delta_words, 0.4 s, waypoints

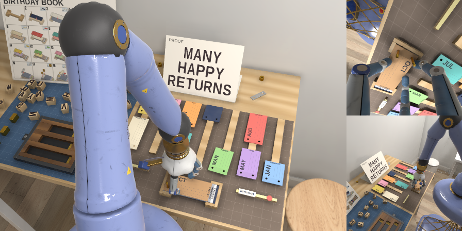R -40 860 459, 0 100 3, 30 -3 95, 48, tips 0 -40 147, 23 16 149, -23 17 149. Base. Camera 896, -6 78 62, 100 7 0

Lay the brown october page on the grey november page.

R right 0 open 17t500483501i505503500m496503500 B500500500
